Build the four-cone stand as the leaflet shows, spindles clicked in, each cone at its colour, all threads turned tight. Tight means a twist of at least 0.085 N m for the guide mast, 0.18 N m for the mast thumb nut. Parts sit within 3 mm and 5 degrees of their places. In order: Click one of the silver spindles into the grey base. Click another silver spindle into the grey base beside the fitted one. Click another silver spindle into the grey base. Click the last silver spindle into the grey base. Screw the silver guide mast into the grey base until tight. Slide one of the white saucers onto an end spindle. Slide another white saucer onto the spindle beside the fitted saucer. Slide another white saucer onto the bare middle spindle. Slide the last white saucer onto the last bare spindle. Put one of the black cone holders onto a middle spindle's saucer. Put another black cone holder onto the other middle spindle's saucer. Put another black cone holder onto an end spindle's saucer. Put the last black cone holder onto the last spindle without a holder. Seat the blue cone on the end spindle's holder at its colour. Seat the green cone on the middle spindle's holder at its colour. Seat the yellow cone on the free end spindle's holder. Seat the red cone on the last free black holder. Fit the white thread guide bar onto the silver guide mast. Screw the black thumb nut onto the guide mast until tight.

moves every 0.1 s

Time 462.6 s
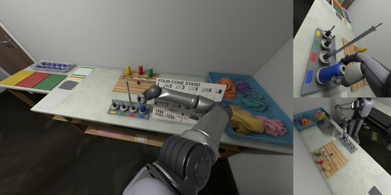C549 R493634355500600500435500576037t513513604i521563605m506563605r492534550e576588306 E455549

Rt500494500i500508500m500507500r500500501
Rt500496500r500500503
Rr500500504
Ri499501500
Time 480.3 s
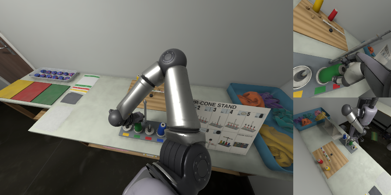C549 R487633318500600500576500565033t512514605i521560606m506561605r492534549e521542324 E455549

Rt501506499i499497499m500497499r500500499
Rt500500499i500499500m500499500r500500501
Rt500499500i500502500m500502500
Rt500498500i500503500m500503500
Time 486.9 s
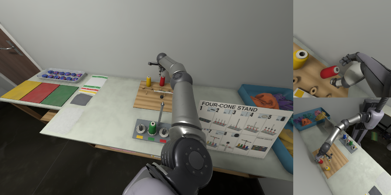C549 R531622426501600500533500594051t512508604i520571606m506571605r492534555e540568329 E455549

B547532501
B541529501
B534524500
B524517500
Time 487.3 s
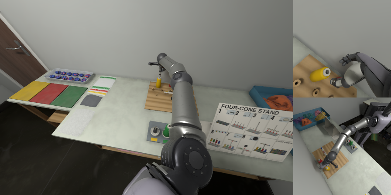C549 R531622426501600500533500594051t512508604i520571606m506571605r492534555e540568329 E455549

B512508500
hold
hold
hold
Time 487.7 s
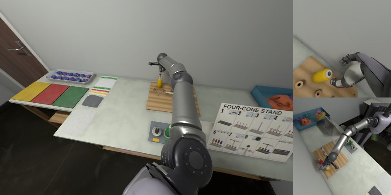C549 R531622426500600500533500594051t512508604i520571606m506571605r492534555e536568330 E455549

hold
hold
R499499499
hold
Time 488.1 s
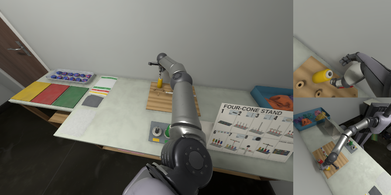C549 R531622426501600500533500594051t512508604i520571606m506571605r492534555e537568330 E455549

hold
hold
R500500498
R501505498
R503511498
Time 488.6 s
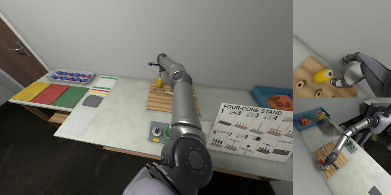C549 R531623426501600500533500594051t512508604i520571606m506571605r492534555e537568330 E455549

R503515498
R503514499
R502509499
hold
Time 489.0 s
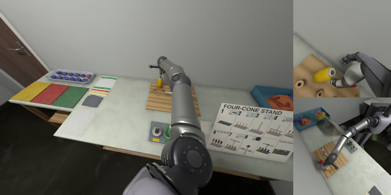C549 R532628426501600500533500594051t512508604i520571606m506571605r492534555e536571330 E455549

hold
R499499498
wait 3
R498506498500501501500
R497513498
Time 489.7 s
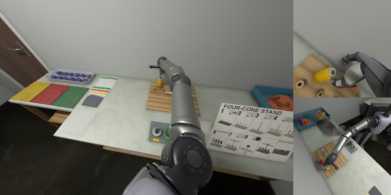C549 R532629426500600500534500594051t512508604i520571606m506571605r492534555e536571330 E455549

R496519498
R498521498
R499521498501500500500
R500518498
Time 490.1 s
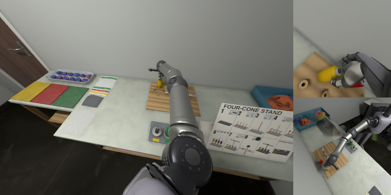C549 R531636426500600500534500594051t512508604i520571606m506571605r492534555e534575331 E455549

R500512498
hold
hold
Rt500505500i500497500m500496500
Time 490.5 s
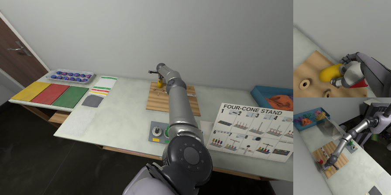C549 R531639426500600500534500594051t512508604i520571606m506571605r492534555e533577331 E455549

Rt500506500i500496500m500495500
Ri500496500m500495500
Rt500504500i500495500m500494500
Rt500504500i500495500m500495500
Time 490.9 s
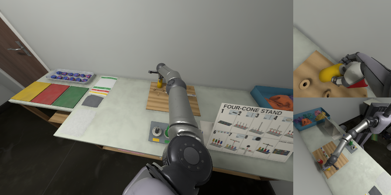C549 R531639426500600500534500594040t512513604i520566606m506565606r492534555e533577331 E455549

Rt500504500i500494500m500494500
Rt500499500i500494500m500499500
Ri500496500
Rt501505499i500498499m500497499
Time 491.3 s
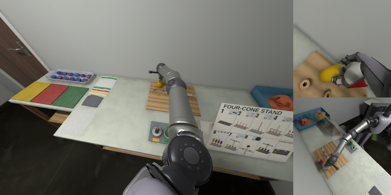C549 R531639426500600500534500594037t512512604i520561606m506562606r492534555e533577331 E455549

Rt501512499i500497499m499495499r500500498
Rt501511499i500498499
Ri500496499m500495499r500500498
Rr500500498
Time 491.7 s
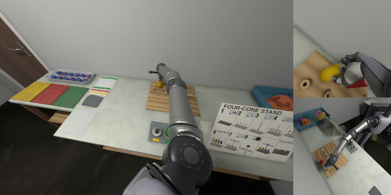C549 R531639426500600500534500594034t513515604i520561605m505562606r492534553e533577331 E455549

Ri499495499r500500498
Rr500500498
Rr500500498
Rm500494498r500500498
R499493499500501500500t500510498r500500498
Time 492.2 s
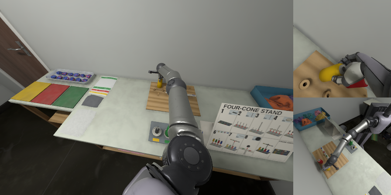C549 R531639426500600500534500594034t513515605i520561605m506562606r492534550e533577331 E455549

R499484498500503500500r500500498
R498475495500508500500r500501498
R496471489500514500500t501511498
R493469480500519500500i499495499
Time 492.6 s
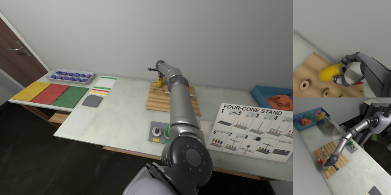C549 R530633425499600500542500591034t512515604i520561605m506561605r492535548e535572330 E455549

R489468469500522500500t501512498i499494499m500494498r499501499
R484469457500522500500
R480471448500521500500
R477475442500518500500
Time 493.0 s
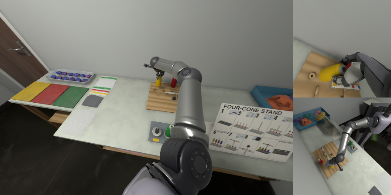C549 R525623412499600501563500577034t513515604i520561605m506561605r491536547e544560327 E455549

R476478439500516500500
R476480438499514500500
R475481437499512500500
R475482437499511500500
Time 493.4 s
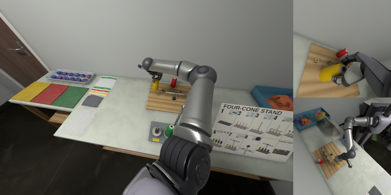C549 R517616392499600501576500565034t513515604i520561605m506561605r491536547e553556323 E455549

R475483437499510499500
R475483437499508500500
R475483437499507500500
R475483437499506500500
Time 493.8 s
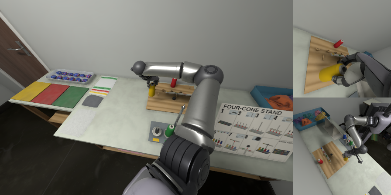C549 R509610371499600502582500557034t513515604i520561605m506561605r491536547e556555321 E455549

R475483437498505500500
R475483437498504500500
R474483437
R474484437499502499500e480470496
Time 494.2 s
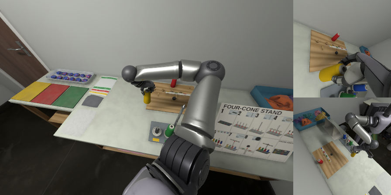C549 R500604350499600501585500552034t513515604i520561605m506561605r491536547e553549320 E455549

R474485437e475468495
R475489437498502500500e471469494
R475495437e467473495
R478504445498501500500e466479497
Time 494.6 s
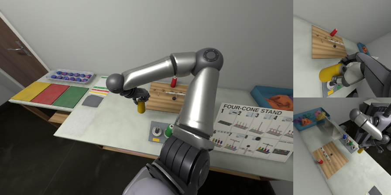C549 R492600329499600502586500551034t513515604i520561605m506561605r491536547e544538319 E455549

R483513460e470485498
R489515475e478490499
Re488494499
R498504495
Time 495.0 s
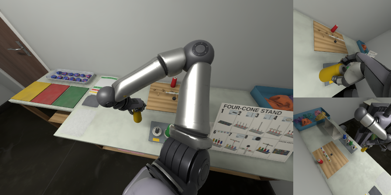C549 R488604318500600501586500550034t513515604i520561605m506561605r491536547e535534318 E455549

hold
hold
hold
hold
B499499500
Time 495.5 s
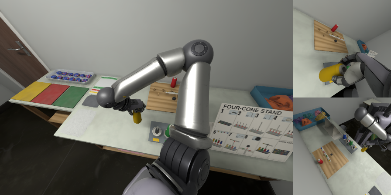C549 R488605318499600500586500550034t513515604i520561605m506561605r491536547e535534318 E455549

B492495500
B480486500
B468477500
B460472500
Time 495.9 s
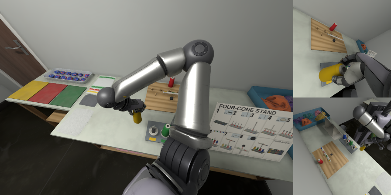C549 R489605318500600500586500550034t513515604i520561605m506561605r491536547e537534318 E455549

B459471500
B464475500
B474482500
B488491500
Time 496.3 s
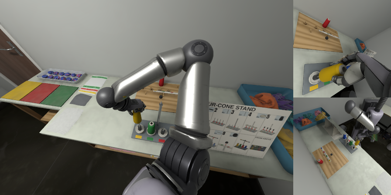C549 R487605318499600500586501550034t513515604i520561605m506561605r491536547e533534318 E455549

hold
hold
hold
hold
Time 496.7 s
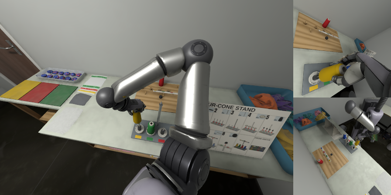C549 R488605318500600500586500550034t513515604i520561605m506561605r491536547e536534318 E455549

hold
hold
hold
R498506499
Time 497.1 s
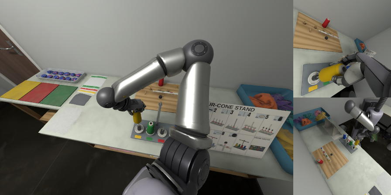C549 R488605318499600500586500550034t513515604i520561605m506561605r491536547e535534318 E455549

R499512498
R499516498
R499516498500500499500
R499511498
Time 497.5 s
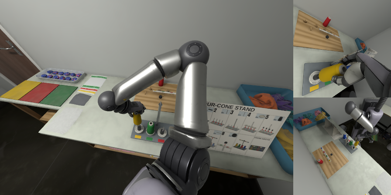C549 R487610318500600500586500550034t513515604i520561605m506561605r491536547e533535319 E455549

hold
hold
hold
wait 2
Rt500512498i500495499
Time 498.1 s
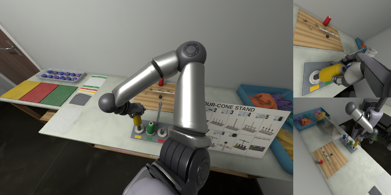C549 R487611317500600500586500550034t513515604i520561605m506561605r491536547e532535319 E455549

hold
hold
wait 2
R499499500
hold
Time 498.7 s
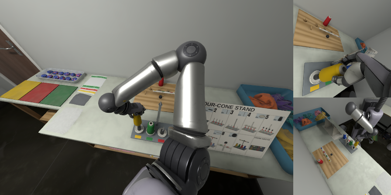C549 R487611318500600500586500550034t512515604i520561605m506561605r491536547e532535319 E455549

hold
hold
R501503499
R502506500
R502509500
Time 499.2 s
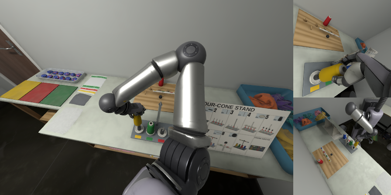C549 R488612318500600500586500550034t512515604i520561605m506561605r491536547e532536320 E455549

R501511499
R500517499
R499523499
R499531499
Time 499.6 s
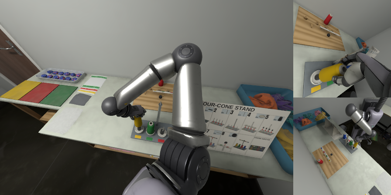C549 R488618318501600500586499550034t512515604i520561605m506561605r491536547e529537321 E455549

R499536499
R500535499
R500530499
R500521499t502512498
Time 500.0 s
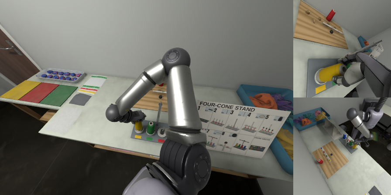C549 R488630318501600500586499550034t512515604i520561605m506561605r491536547e523542324 E455549

R500514499
hold
R500503498t501509499i499496500m499495499
Rt500503500i500499500m500498500
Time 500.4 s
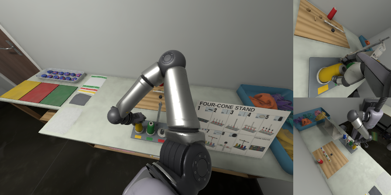C549 R488634318500600500586500550034t513515604i520561605m506561605r491536547e521544324 E455549

Rt500499500i500501500m500501500
Rt500498500i500502500m500502500
Rt500497500i500503500m500503500
Rt500496500i500504500m500504500
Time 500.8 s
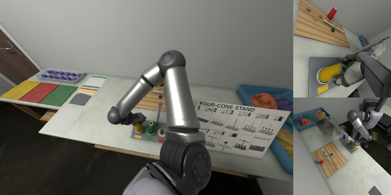C549 R488634318500600500586500550038t513513604i520563605m506564606r491536547e521544324 E455549

Rt500496500i500507500m500507500r500499504
Rm500505500
Rr500500505
Rr500499505
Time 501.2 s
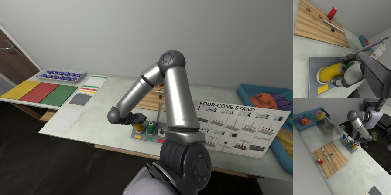C549 R488634318500600500586500550048t513509604i520570605m506570606r491535551e521544324 E455549

hold
Rr501499503
hold
Rr500500501
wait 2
Rt500505500i500495500m500495500
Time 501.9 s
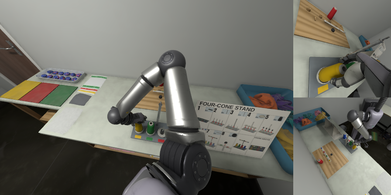C549 R488634318500600500586500550049t513509604i520570605m506570606r491534555e521544324 E455549

hold
Rt500505500i500495500m500495500
Rt500504500i500495500m500494500
Rt500504500i500494500m500494500
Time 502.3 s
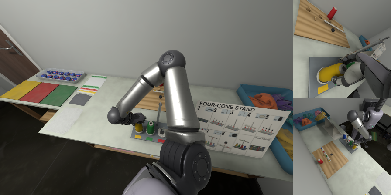C549 R488634318500600500586500550037t513514605i520564606m506564606r491534555e521544324 E455549

Rt500501500i500494500m500494500
Ri499499500m500498500
Rt500507499i499498499m500498499r500500499
Rt501512498i499497499m500496498r500500497
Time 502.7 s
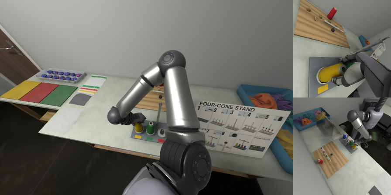C549 R488634318500600500586500550035t513513605i520561606m506561606r491534555e521544324 E455549

Rt501514498i500495499m499495498
Rt501512498r500500498
R500498500t501512498i499494499m500493498r500500498
R500497499r500500498
R501498499r500500498
